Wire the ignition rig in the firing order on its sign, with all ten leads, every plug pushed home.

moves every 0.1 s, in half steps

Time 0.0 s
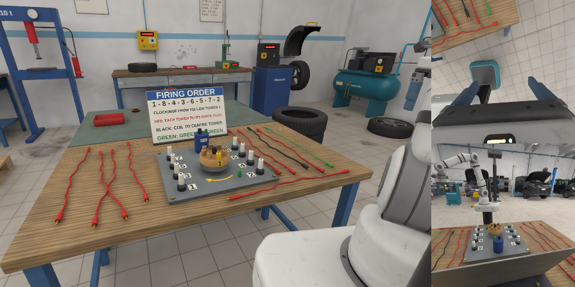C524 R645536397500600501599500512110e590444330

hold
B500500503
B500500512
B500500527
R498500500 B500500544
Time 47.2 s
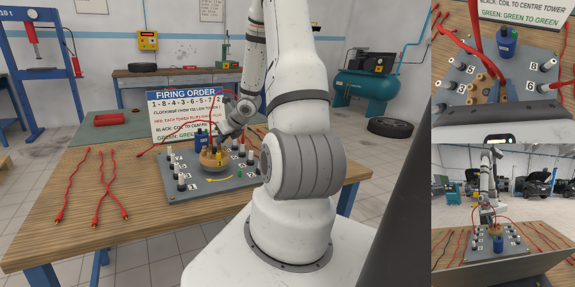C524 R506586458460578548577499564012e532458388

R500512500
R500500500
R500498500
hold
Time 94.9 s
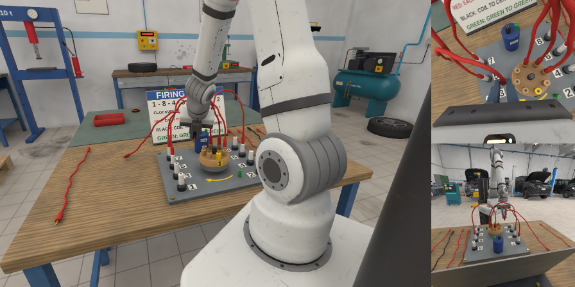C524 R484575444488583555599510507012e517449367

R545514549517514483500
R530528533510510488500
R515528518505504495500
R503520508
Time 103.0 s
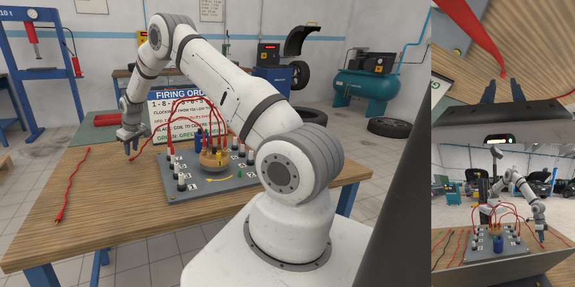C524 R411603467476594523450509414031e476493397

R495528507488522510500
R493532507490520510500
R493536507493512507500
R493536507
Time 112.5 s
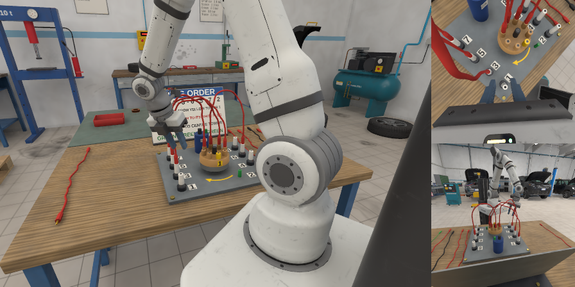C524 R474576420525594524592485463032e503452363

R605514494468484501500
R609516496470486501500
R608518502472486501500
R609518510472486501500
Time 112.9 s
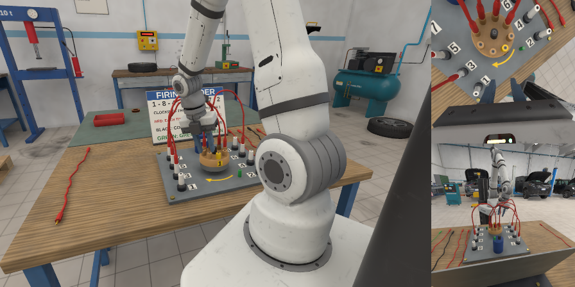C524 R497579420522597505595480477032e514450366

R607516520472486501500
R603516531474486500500
R600514542473486498500
R597514548473486498500
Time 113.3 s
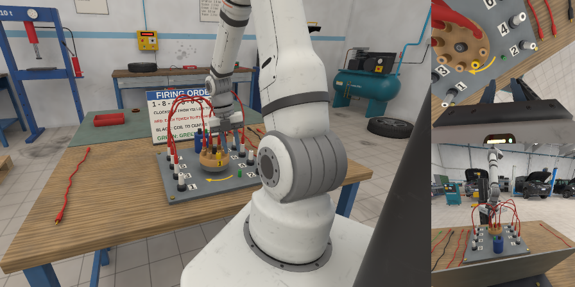C524 R519582427521597488597477491032e522453377

R596516551475488498500
R596518551478488500500
R598520550478486500500
R597522546476486500500
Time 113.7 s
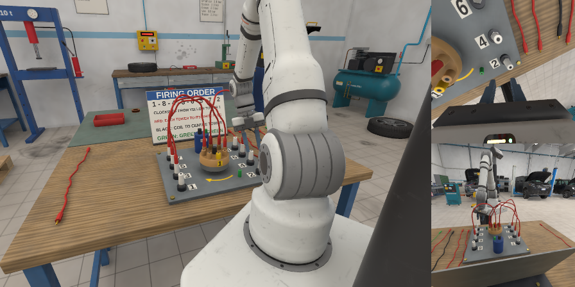C524 R540586438522594473597478504032e530460391

R596528542476486502500
R598532538476486504500
R599534536476488504500
R598536538476488504500
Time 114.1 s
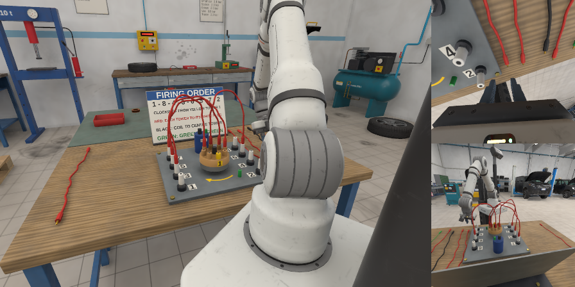C524 R561593446522588458597483516032e541472405

R594536541474486504500
R593532545470484503500
R591526547468484501500
R587520548466486502500
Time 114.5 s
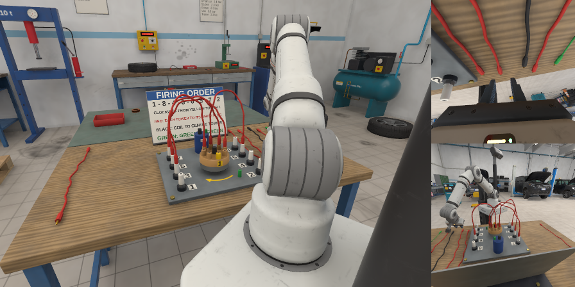C524 R581600455525578442595492530032e551491418

R581512545464488500500
R565508536467490499500
R546508523475494498500
R528508509484496499500
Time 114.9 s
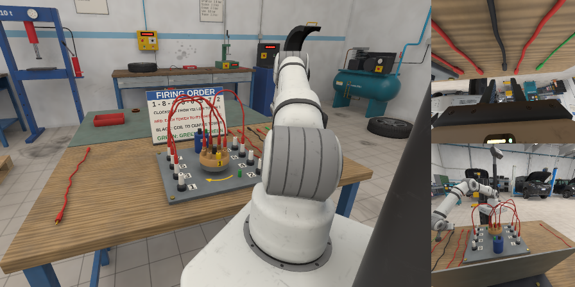C524 R593602462528564428593500536032e558513427

R514508500492498499500
R506506497
hold
hold
R500500500
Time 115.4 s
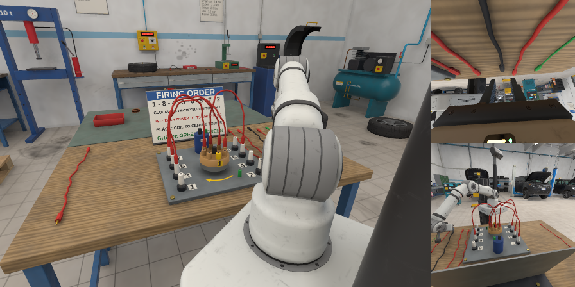C524 R595603461528562427593500536032e559517428

hold
hold
R506524485498502500500
R511548472498504498500
R513550467
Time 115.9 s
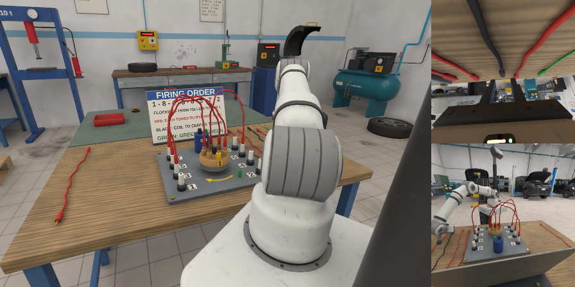C524 R596609458527561426594500535032e560519428

R508538474
R505524483
R504516489
R503508495
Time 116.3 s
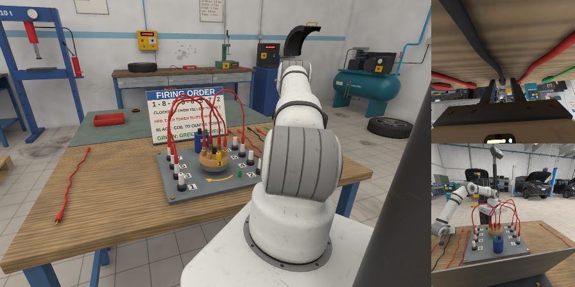C524 R597614454527561426594500535032e562520428

hold
R502502498500500500468
hold
hold
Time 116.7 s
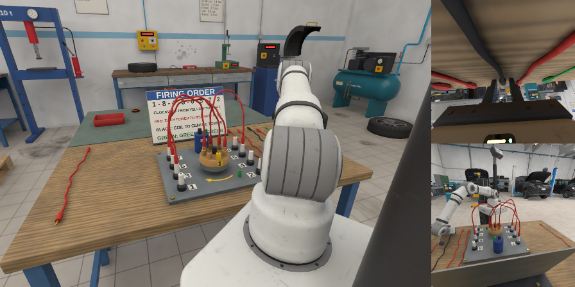C524 R597614454527561426594500535021e562520428

hold
hold
hold
hold
hold
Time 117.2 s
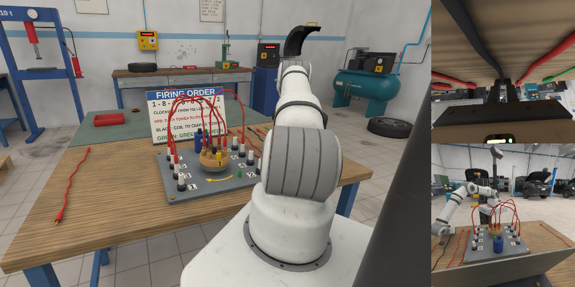C524 R597614454527561426594500535012e562520428

R502484498
R500464498502500502500
R497440496511502506500
R495430495520504509500
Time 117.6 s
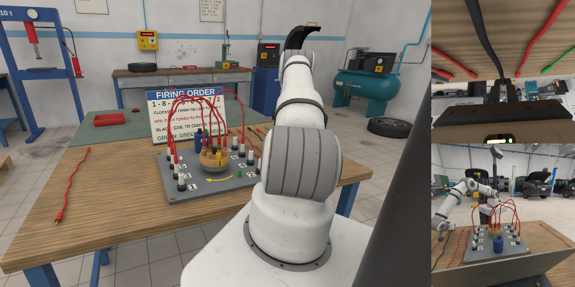C524 R597605454525566429594501534012e562512426

R492432489526506512500
R487440486533506513500
R483444485535508514500
R481444483535510514500
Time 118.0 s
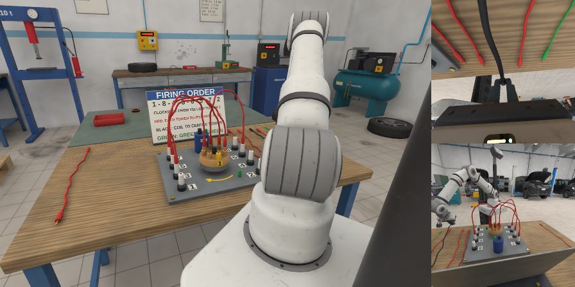C524 R594592451515583446596502529012e562489415

R483442483535512512500
R483438483537512512500
R481430483537512512500
R481426485535512512500
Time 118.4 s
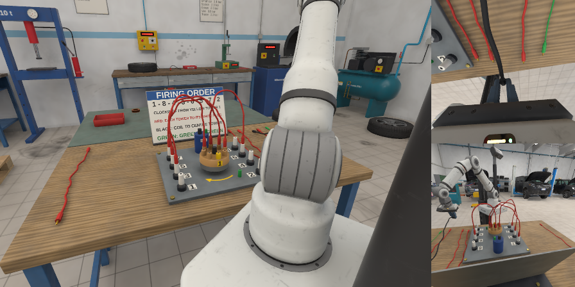C524 R590578447504595469598503522012e561470398

R477426486533514513500
R469432487535514512500
R457446485535512512500
R446462483535512512500
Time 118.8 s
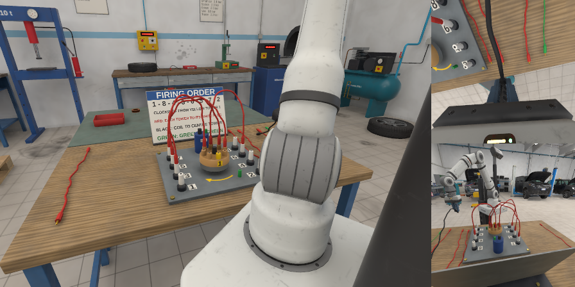C524 R583566444493600494599507514012e556455380

R429480486535512512500
R411494487535512512500
R397504489531510513500
R389508492529508513500
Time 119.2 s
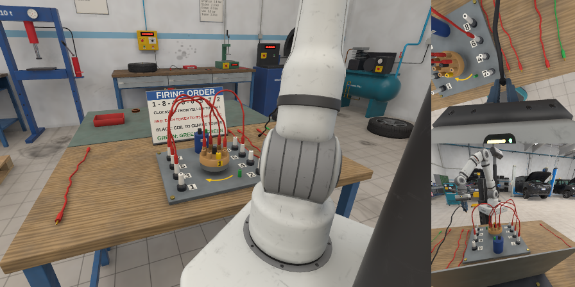C524 R563565441485597519599513508012e548448366

R388512495524508512500
R388514495522506508500
R388516495519506507500
R388518495517508505500
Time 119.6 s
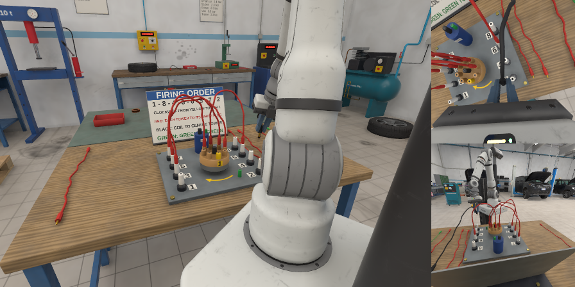C524 R540568440482592535598518505012e541445359

R388520499516510501500
R395518502517512495500
R424510505513510494500
R452504506509508494500
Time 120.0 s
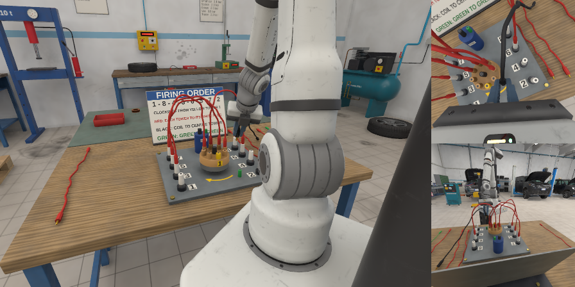C524 R521571440488588545599514498012e534445358

R467502512507506495500
R468500514509506494500
R469500511509506494500
R471500509507508493500
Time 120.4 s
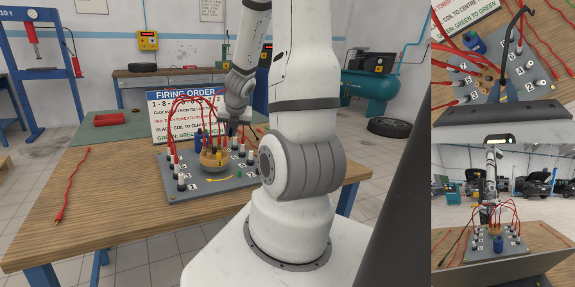C524 R515572443494586551599510494012e530445360

R458500513510510490500
R435504521518516485500
R433514522518516485500
R452528518514512489500
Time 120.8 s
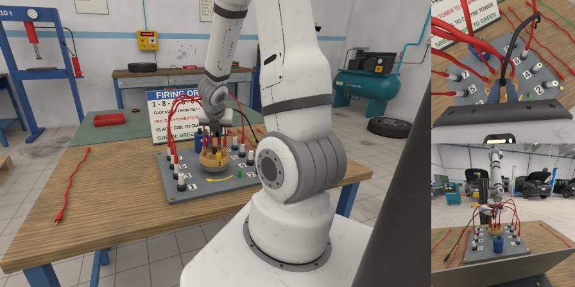C524 R503574446508580560599502484012e521448366

R476530512509506494500
R491524508
R498512502
R502504500
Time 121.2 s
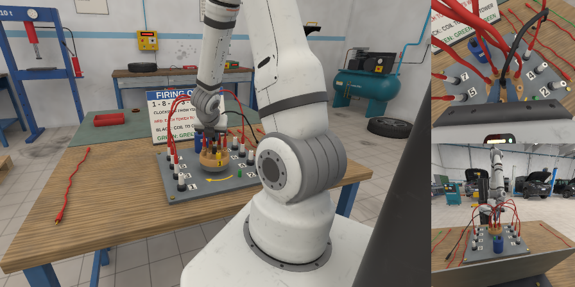C524 R501579448510578562598501483012e515451372

hold
hold
hold
hold
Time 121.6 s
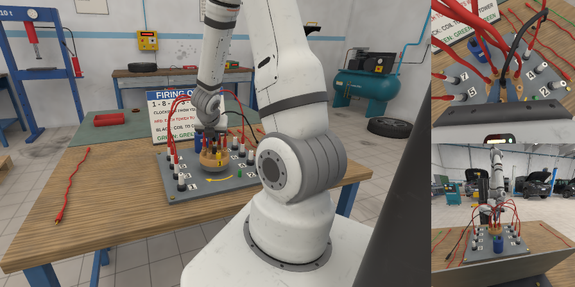C524 R501579448510578562598501483012e515452372

hold
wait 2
R500506502
R500514502498500500500
R500520502
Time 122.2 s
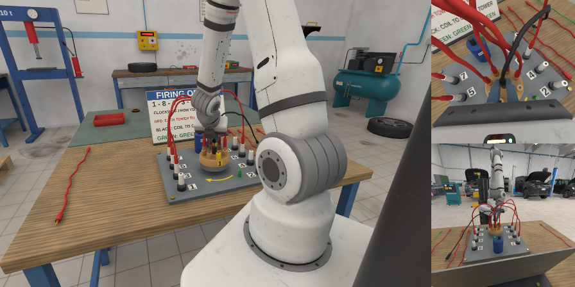C524 R501581448510578561598501483012e515452373

R500520500
R500514498
R499508496
hold
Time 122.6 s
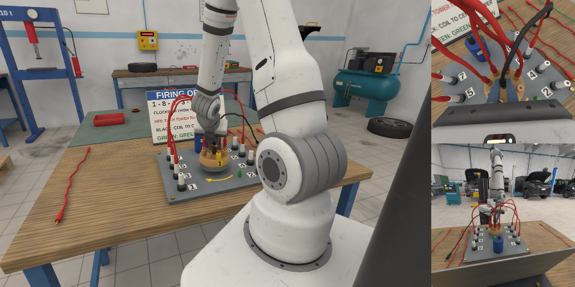C524 R501583448510578562598501482012e514454376

hold
R500512498
R500522500
R500528500496500499500
R500532500494500499500
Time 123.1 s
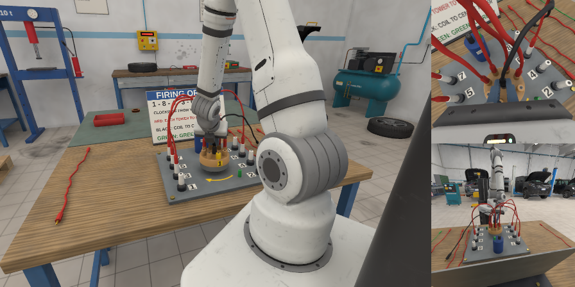C524 R501584448511577562598501482012e513455377

R500530500494500501500
R500522500496500501500
R500510500
R500500500
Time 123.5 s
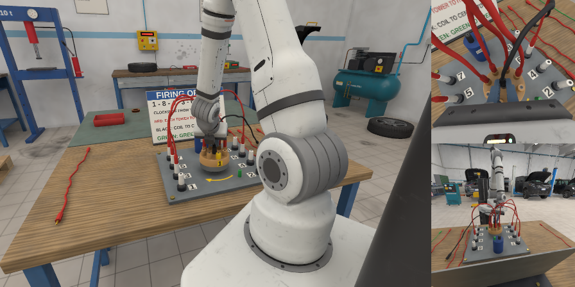C524 R501585448511577563598500482012e512455378

R500496500
hold
hold
hold
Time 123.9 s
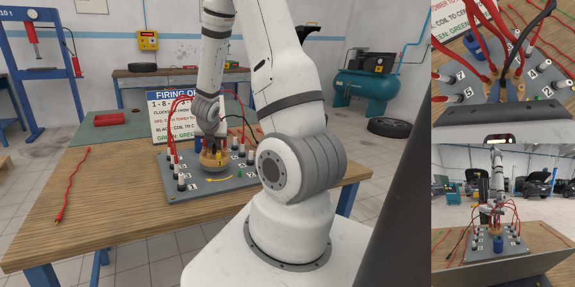C524 R501585448511578562598500482012e513455377

R500496500498500502510
R500496500498500502509
R500496500498500500500
hold
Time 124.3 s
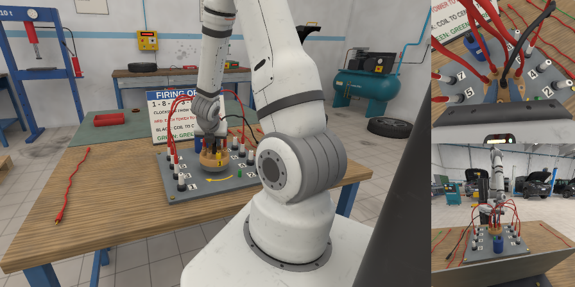C524 R501584448511578562598500482021e513455377

R500498498
R500484490
R498470478500496498500
R497460470499490492500
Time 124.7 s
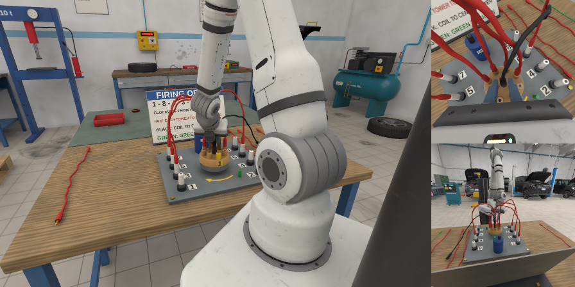C524 R501581446511578561599500483021e514452373

R499460470499482484500
R502472477499474480500
R506484485498470478500
R507494491498470476500
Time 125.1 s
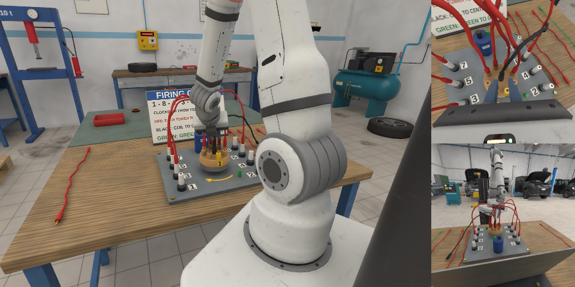C524 R501575441510577562599486500021e518448365

R507496495498470476505
R508498497498470476500
R510498500498470476500
R514500502498470476500
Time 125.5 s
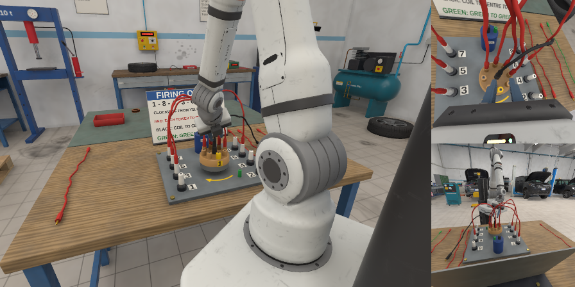C524 R503574440510576564592469522026e519448364

R517500505498470478500
R522500508498470478500
R526500512498470476500
R533500515498470476500
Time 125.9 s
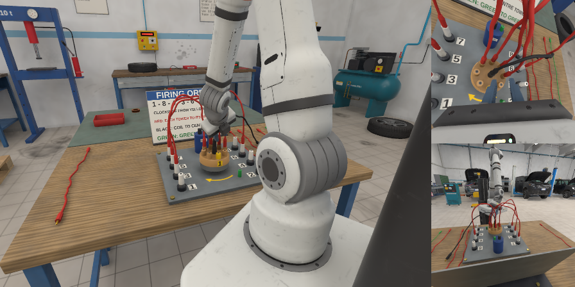C524 R507574442509576565578455542026e521448365

R540500518496470478500
R544500521494470479500
R549502524494468479500
R551502528494468479500
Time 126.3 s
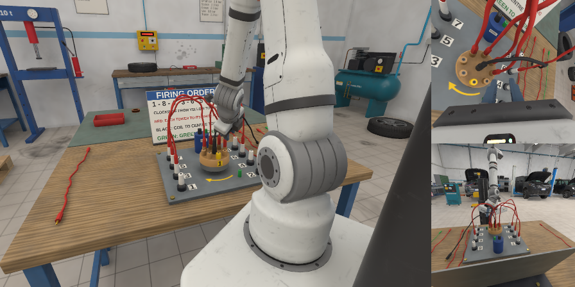C524 R516575446506577564558445560026e526448367

R554502529492470479500
R552500532490470479500
R551500536490470479500
R547498539490470479500
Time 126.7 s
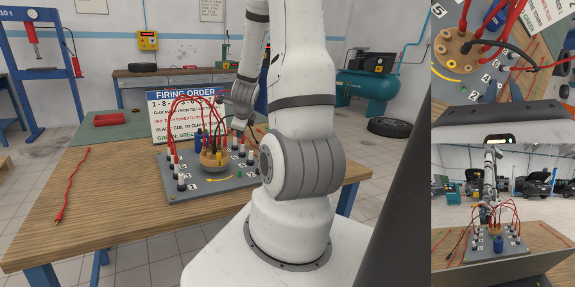C524 R528575453504580560534442574026e531449370

R544498541490470479500
R540498544491468481500
R538500546491468483500
R536498547491466483500
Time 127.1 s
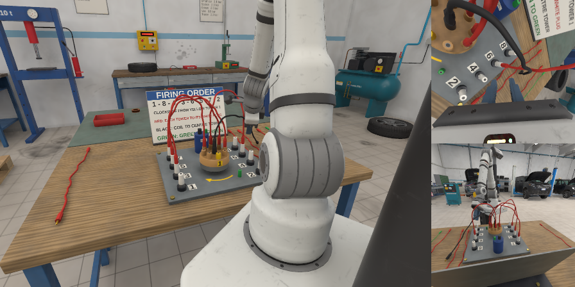C524 R536574463502584555507445583026e536451375

R532500547491466485500
R531502550491466485500
R529506550491466485500
R526508548491466485500
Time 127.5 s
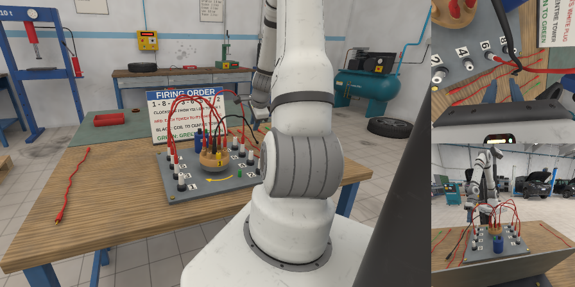C524 R543575473498587549479452585026e539455383

R522512547491466485500
R520518547493466485500
R520522547493466485500
R518526546493466485500
